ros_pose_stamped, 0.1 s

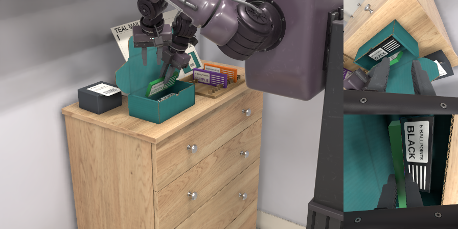R 593 -141 1073, 37 10 -92, -93 -1 -38, 12. L 499 34 1200, 30 -29 -91, 70 71 0, 32. Base. Camera -451 1144 1647, 57 -72 -40, -79 -61 -2
right_pose: {position: {x: 0.5926, y: -0.1408, z: 1.0725}, orientation: {x: -0.702, y: 0.684, z: -0.100, w: 0.170}}
right_gripper: {position: 0.0119}
left_pose: {position: {x: 0.4985, y: 0.0336, z: 1.2001}, orientation: {x: 0.369, y: 0.904, z: -0.080, w: 0.200}}
left_gripper: {position: 0.0320}
base: {forward: 0.0000, left: 0.0000, turn_left: 0.000}

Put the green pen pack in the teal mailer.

right_pose: {position: {x: 0.5973, y: -0.1409, z: 1.0464}, orientation: {x: -0.705, y: 0.681, z: -0.099, w: 0.171}}
right_gripper: {position: 0.0089}
left_pose: {position: {x: 0.5000, y: 0.0335, z: 1.1996}, orientation: {x: 0.369, y: 0.904, z: -0.080, w: 0.199}}
base: {forward: 0.0000, left: 0.0002, turn_left: 0.000}
